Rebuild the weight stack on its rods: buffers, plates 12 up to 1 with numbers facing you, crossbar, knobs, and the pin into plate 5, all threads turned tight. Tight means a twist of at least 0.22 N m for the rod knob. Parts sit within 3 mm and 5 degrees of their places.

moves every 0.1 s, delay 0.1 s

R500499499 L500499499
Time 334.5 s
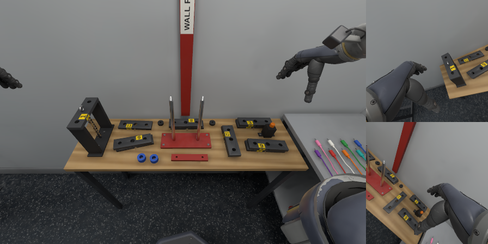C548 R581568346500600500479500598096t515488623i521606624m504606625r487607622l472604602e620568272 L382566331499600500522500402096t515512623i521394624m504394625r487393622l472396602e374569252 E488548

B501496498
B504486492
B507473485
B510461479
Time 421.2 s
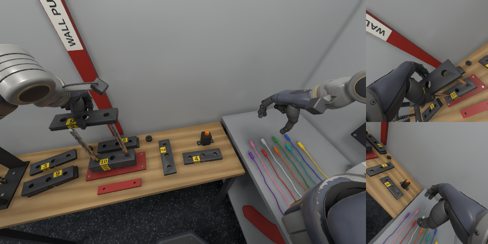C548 R570592332500600500454500589063t515508624i524586625m506586626r490540566l479539559e619585257 L426584331484599499521502402048t515485625i524422625m506421625r489457556l478458551e377553261 E488548

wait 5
L501496498
hold
hold
L501499498502499500500
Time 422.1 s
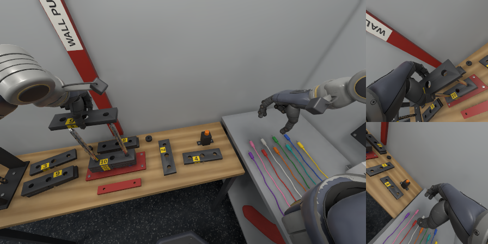C548 R570592332500600500454500589063t515508624i524586625m506586626r490540566l479539559e619585257 L426584331484599499521502402048t515485625i524422625m506421625r489457556l478458551e377553261 E488548

L500503498503497499500
L500508499
L500512499501499500500
L501514499
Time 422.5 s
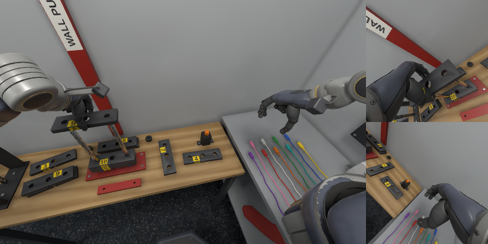C548 R570592332500600500454500589063t515508624i524586625m506586626r490540566l479539559e619585257 L426587331485599501523505403048t514485625i524422625m506421625r489457556l478458551e377555260 E488548

L500515498
L500515498e499506498
L500517498e500506499
Re500499500 L501523498e499513498
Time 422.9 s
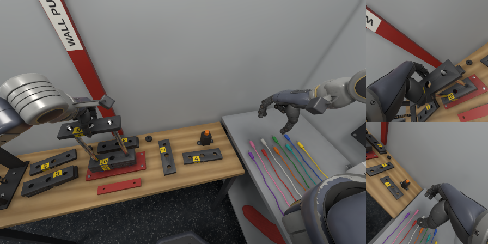C548 R570591332500600500454500589063t515508624i524586625m506586626r490540566l479539559e619584257 L426595331485599502524505403048t514485625i524422625m506421625r489457556l478458551e376559259 E488548

L501530498e500519498
Re499501503 L500537498t504461488i499520496e500520497
L500541498e500521496
L500542498e501523496
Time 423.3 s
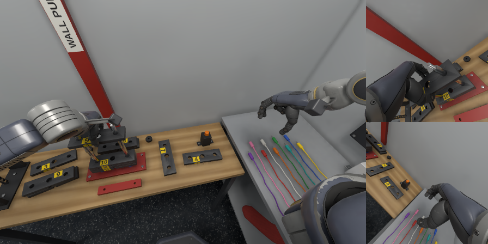C548 R570592332500600500454500589063t515508624i524586625m506586626r490540566l479539559e619585257 L426610331485599502523505403048t514485625i524422625m506421625r489457556l478458551e376567258 E488548

L501541498e503523497
L501540498e503521497
L501537498e504519498
L501529498e504516498
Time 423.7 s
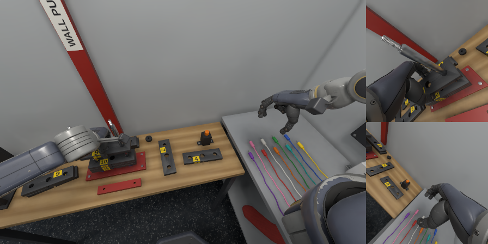C548 R570592332500600500454500589063t515508624i524586625m506586626r490540566l479539559e619585257 L426630331485599502523505403048t515484625i525422625m507421625r489457556l478458551e377577256 E488548

L501521498e503511499
L500513498e502507499
L500507498e502505500
L500501499e501501501
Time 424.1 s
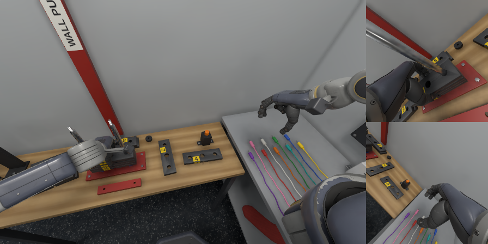C548 R570592332500600500454500589063t515508624i524586625m506586626r490540566l479539559e619585257 L426642331485599502523505403048t515484625i525422625m507421625r489457556l478458551e378583255 E488548

Le500499501
hold
Lt504462488
L500501499t503470493i498515498m499516496
Lt501490499i499505500m500505499
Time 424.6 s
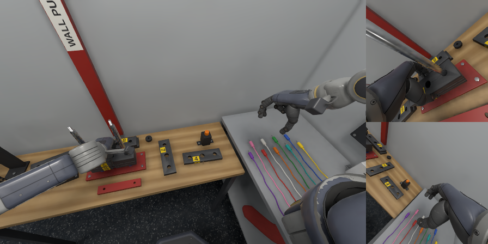C548 R570592332500600500454500589063t515508624i524586625m506586626r490540566l479539559e619585257 L426642331485599502523506403047t515485625i525422625m507421625r489457556l478458551e378584255 E488548

L500500498t500501500i500499500m500499500
Lt500502500i500498500m500498500
Lt500503500i500497500m500497500
Lt500504500i500496500m500496500
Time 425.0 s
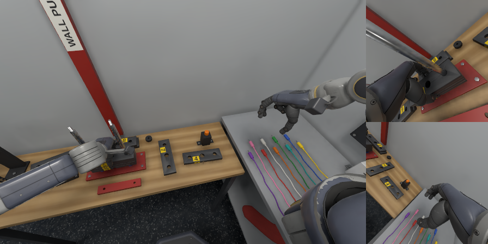C548 R570592332500600500454500589063t515508624i524586625m506586626r490540566l479539559e619585257 L426643332485599502523506403052t515487625i524420626m507419625r489457556l478458551e378584255 E488548

Lt500508500i500493500m500493500r500500503l500501504
Lt500505500i500497500m500496500r500501504l500501503
L500498499t500502500i499499500m500499500r500502507l501502505
L501490499t500499500m500501500l500500503
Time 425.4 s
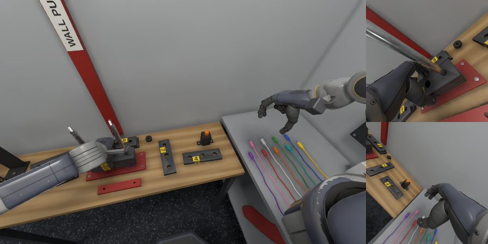C548 R570592332500600500454500589063t515508624i524586625m506586626r490540566l479539559e619585257 L426643331485599502523505403065t515494625i524414626m507413625r490458559l478459554e378584255 E488548

L502481496r500499503l500499503e498490503
L504478485r500500502l500500502e496488498
L506478473e495491491
L506480461e493493483
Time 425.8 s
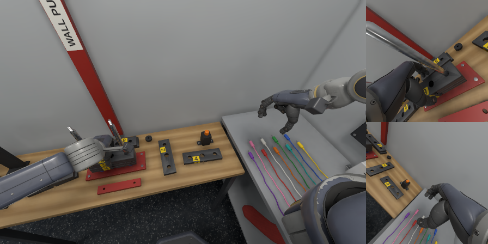C548 R570592332500600500454500589063t515508624i524586625m506586626r490540566l479539559e619585257 L427635327485599502523505403063t515493625i524414626m507414625r490459564l478460558e376579253 E488548

L503484454r500501501l501500501e491493475
L494487453e489491462
L483489456r500500501l501500501e489487448
L468493469500501500500e493481435
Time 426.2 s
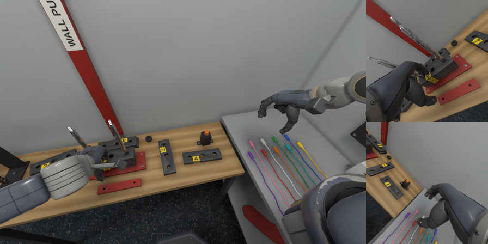C548 R570592332500600500454500589063t515508624i524586625m506586626r490540566l479539559e619585257 L426628308485599502523506403063t515493625i524414626m507414625r490460566l478460559e372575237 E488548

L457499485499502500500l500501501e498477435
L454506502499505499500e503477451
L455511516499508498500e503479473
L461514527499512497500e499478495
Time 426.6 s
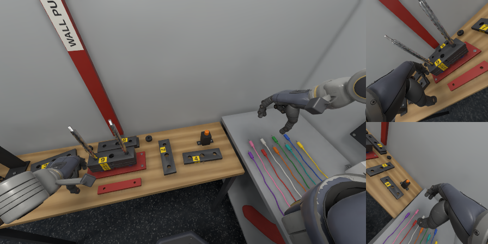C548 R570592333500600500454500589063t515508624i524586625m506586626r490540566l479539559e619585258 L408629305486599502518504402063t515493625i524414626m507414625r490460566l478461560e372565216 E488548

L468516534499516497500
L475517536499517497500
L481517537499517497500
L485516537500517497500
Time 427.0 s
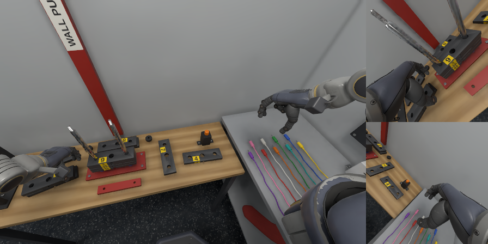C548 R570592333500600500454500589063t515508624i524586625m506586626r490540566l479539559e619585258 L395637319491600501494501400063t515493625i524414626m507414625r490460566l478461560e370557227 E488548

L486515537500517498500
L489515537500517498500
L492516537499518497500
L492516536499518497500e510542536
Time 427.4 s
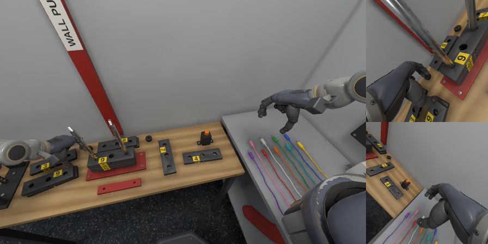C548 R570592332500600500454500589063t515508624i524586625m506586626r490540566l479539559e619585257 L390643334494600502472500404063t515493625i524414626m507414625r490460566l478461560e370563237 E488548

L492516535499517497500e514532541
L493513528499514498500
L495509520500510499500
L497504510501505500500
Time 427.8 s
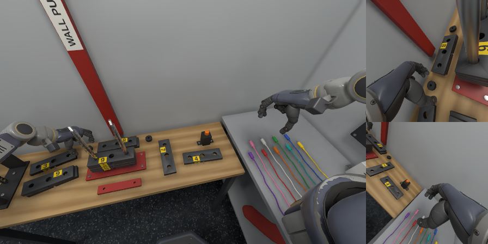C548 R570591332500600500454500589063t515508624i524586625m506586626r490540566l479539559e619585257 L387650349500600499449500414063t515493625i524414626m507414625r490460566l478461560e376578254 E488548

hold
hold
hold
hold
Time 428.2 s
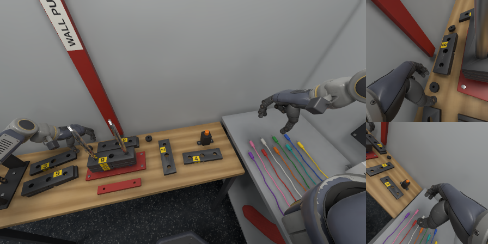C548 R570591332500600500454500589063t515508624i524586625m506586626r490540566l479539559e619585257 L386651352500600500445500416063t515493625i524414626m507414625r490460566l478461560e378580257 E488548

hold
hold
L500505499t500498500i500502500m500503500
L499511499t500496500i500509500m500505500
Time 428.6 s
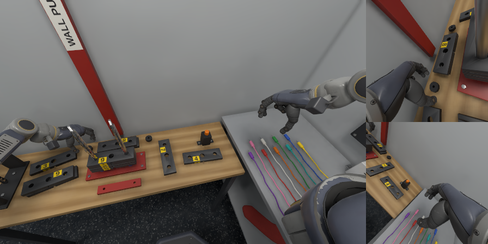C548 R570591332500600500454500589063t515508624i524586625m506586626r490540566l479539559e619585257 L386651352500600500445500416063t515492625i524414626m507414625r490460566l478461560e378581257 E488548

L499514499i500503500m500505500
L500514500t500496500i500504500m500505500
L500513500t500496500i500503500m500504500
L500511499t500496500m500503500
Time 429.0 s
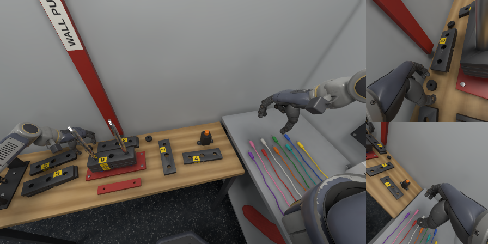C548 R570591332500600500454500589063t515508624i524586625m506586626r490540566l479539559e619585257 L386658352500600500445500416052t515488625i524420626m507420625r490460566l478461560e380585259 E488548

L500506499t500501500i500501500m500501500
Lt500494499i500504499m500504499r500500499l501500499
Lt500498500i500500499m500501500r501500500l501500500
Li500499500
hold
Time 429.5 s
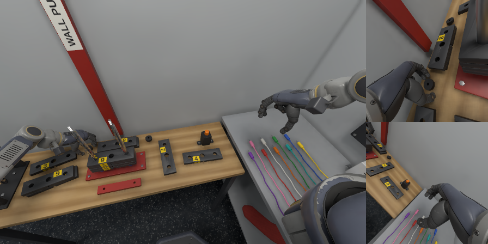C548 R570591332500600500454500589063t515508624i524586625m506586626r490540566l479539559e619585257 L386660352500600500445500416046t515484625i524422626m507423625r490460566l479461560e381586259 E488548

Lm500499500r499500500
hold
hold
L499499500
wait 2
L501499499
Lt500491500i500509500m500508500
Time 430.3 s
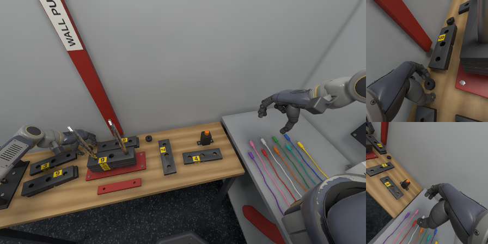C548 R570591332500600500454500589063t515508624i524586625m506586626r490540566l479539559e619585257 L386660352500600500446500416046t515484625i524422626m507423625r490460566l479461560e381586259 E488548

Lt500487500i500512500m500512500
Lt500488500i500513500m500512500
Lt500497500i500502500m500502500
Lt501493498i499503499m500501499r500500499l500500499
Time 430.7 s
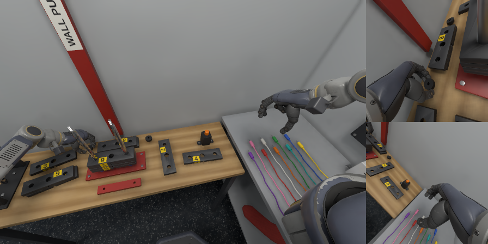C548 R570591332500600500454500589063t515508624i524586625m506586626r490540566l479539559e619585257 L386660352500600500445500416027t515475625i524433626m507434626r490460566l479461560e381586259 E488548

Lt501486496i499506498m499503498r500500497l500500497
Lt501483495i499509497m499506497l501500497
Lt501485495i499510497r500500497
L500496499t502484496i499512497m500508498r500500497l501499497
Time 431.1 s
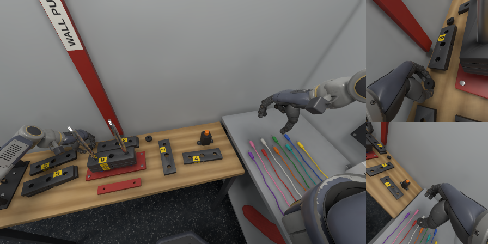C548 R570591332500600500454500589063t515508624i524586625m506586626r490540566l479539559e619585257 L386660352500600500445500416024t515472624i524432626m506433625r490460563l479461557e381586259 E488548

L500490498
L501484493r500500497l500500498e493488493
L503479484t502483495r500499497l500500498
L505478471
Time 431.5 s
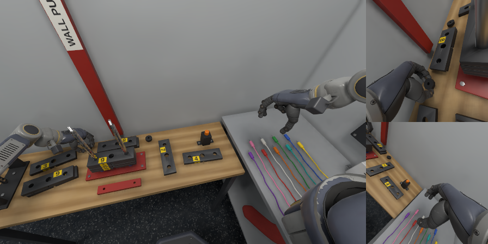C548 R570592332500600500454500589063t515508624i524586625m506586626r490540566l479539559e619585257 L386656350500600500445500416024t515473624i524433625m506435625r490460560l479460554e377582254 E488548

L506482458e485487459
L507487451r500499498l500499498e488488453
L507492449e492491453
L506497449e497495452
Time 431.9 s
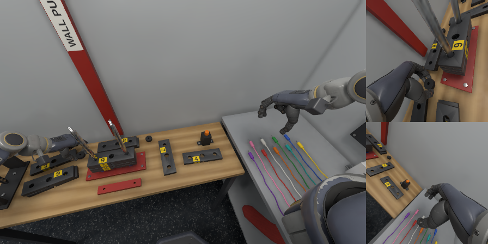C548 R570592332500600500454500589063t515508624i524586625m506586626r490540566l479539559e619585257 L389649332500600501446500416024t515473624i524433626m506435625r490459557l478460552e372577234 E488548

L505502449r500499499l500499499e501497453
L504509452e505502458
L502515459e507505465
L501518471e507509477
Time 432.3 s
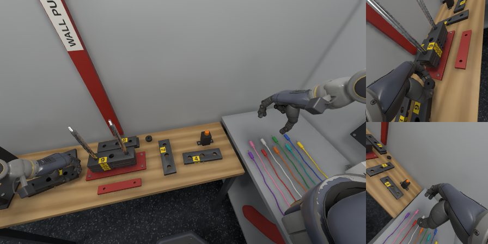C548 R570592332500600500454500589063t515508624i524586625m506586626r490540566l479539559e619585258 L390651310500600501446501416024t515473624i524433626m506435625r490458556l478458551e374577215 E488548

L501520484
L501518494
L500512499
L500507499
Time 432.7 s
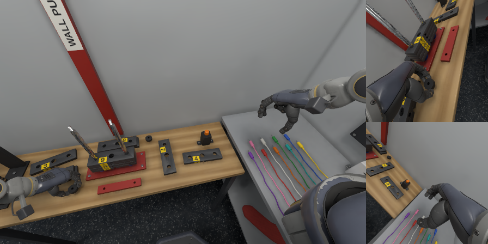C548 R570592333500600500454500589063t515508624i524586625m506586626r490540566l479539559e619585258 L391659304500600500445500416024t515473624i524433626m506435625r490458556l478458550e376582212 E488548

hold
hold
hold
L500499500
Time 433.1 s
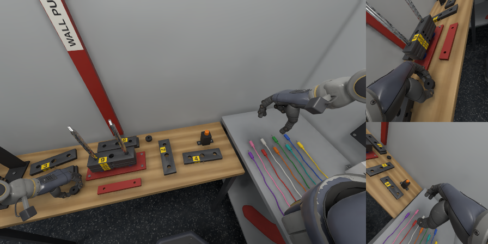C548 R570592332500600500454500589063t515508624i524586625m506586626r490540566l479539559e619585258 L391660304500600500445500416024t515473624i524433626m506435625r490458556l478458550e376582212 E488548

hold
Lt502487497i498508498m500505498r500499500
Lt501496499i499503499m500502499r500499500
Lt500501500i500499500m500499500r500501500
Lt499502500i501498500m500498500r500501500
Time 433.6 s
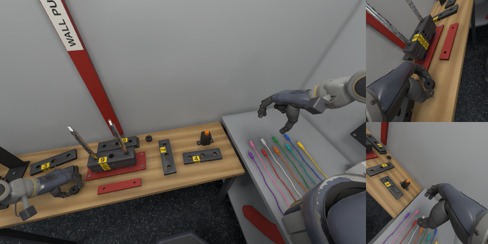C548 R570592332500600500454500589063t515508624i524586625m506586626r490540566l479539559e619585258 L391660304500600500445500416026t515474624i524432626m506434625r490457556l478458550e376582212 E488548

Lt500503500i500497500m500497500
Lt500504500i500496500m500496500
Lt500510500i500489500m500488500r500501504l501502502
Lt500517500i500483500m500481500l501502505
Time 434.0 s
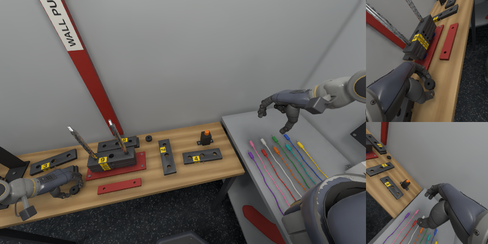C548 R570592333500600500454500589063t515508624i524586625m506586626r490540566l479539559e619585258 L391660304500600500445500416032t515478624i524429626m506431625r490458556l478458550e376582212 E488548

Lr500501507l500501504
Ll500501506
Lr500500504
hold
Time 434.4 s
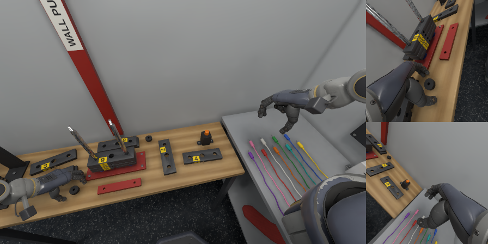C548 R570592333500600500454500589063t515508624i524586625m506586626r490540566l479539559e619585258 L391660304500600500445500416066t515494625i524413626m506413625r491460563l478461556e376582212 E488548

L500498499r500500502
L500490499l500500501
L500479499
L500466499e495476497
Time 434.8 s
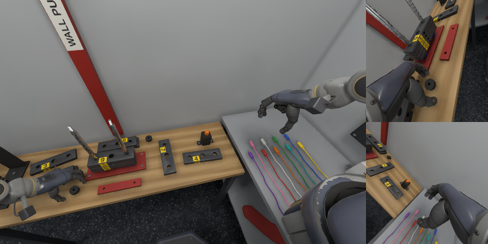C548 R570592332500600500454500589063t515508624i524586625m506586626r490540566l479539559e619585258 L391658304500600500445500416067t515495624i524412626m506412625r491460566l478461559e376581211 E488548

L501455499
L501449499
L500448499e498472495
L500448500e498469499
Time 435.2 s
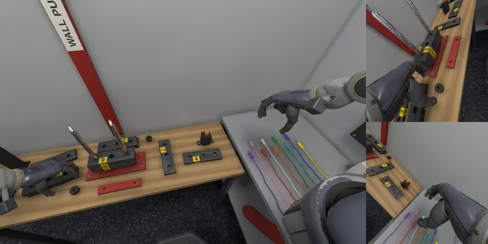C548 R570592332500600500454500589063t515508624i524586625m506586626r490540566l479539559e619585258 L391640304500600500446500416067t515495624i524412626m506412625r491460566l478461560e374570209 E488548

Re500499501 L501448500e500472498
L501448499e501475499
L501448500500501500500e501476501
L502449503e501476504
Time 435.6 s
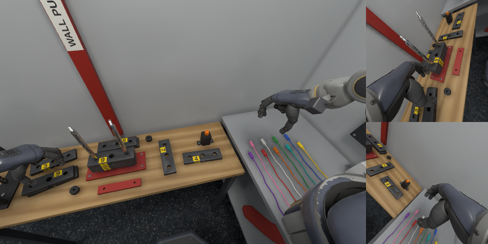C548 R570592333500600500454500589063t515508624i524586625m506586626r490540566l479539559e619586257 L391615304500600500446500416067t515495624i524412626m506412625r491460566l478461560e374555207 E488548

L504450508501501500500e501476508
L508454517502503500500e499477516
L513462526503504501500
L517478535505505502500
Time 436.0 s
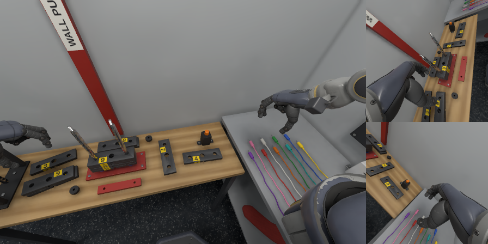C548 R570592333500600500454500589063t515508624i524586625m506586626r490540566l479539559e619585258 L393593311499600503443502418067t515495624i524412626m506412625r491460566l478461560e374545214 E488548

L519495541506506502500
L520509543506506502500e495505541
L519518542506506502500e497508540
L518524539506506502500
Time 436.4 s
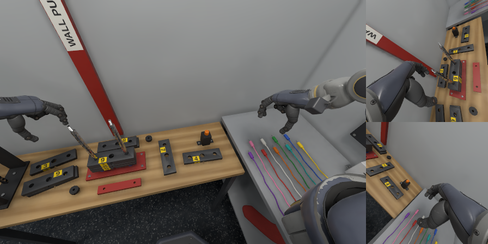C548 R570592332500600500454500589063t515508624i524586625m506586626r490540566l479539559e619585258 L402592329496599511435506424067t515495624i524412626m506412625r491460566l478461560e371547232 E488548

L517529536507506502500
L516534533508507503500
L514538530508507503500e502529526
L512541525508508502500e504531523
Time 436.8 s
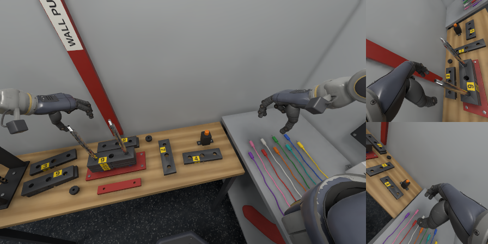C548 R570591332500600500454500589063t515508624i524586625m506586626r490540566l479539559e619585257 L409606346495598521427511432067t515495624i524412626m506412625r491460566l478461560e372558246 E488548

L510544521509508502500e505536517
L507548516509508502500e507544512
L505549511509508502500e509546506
L504549507509508502500e511546502
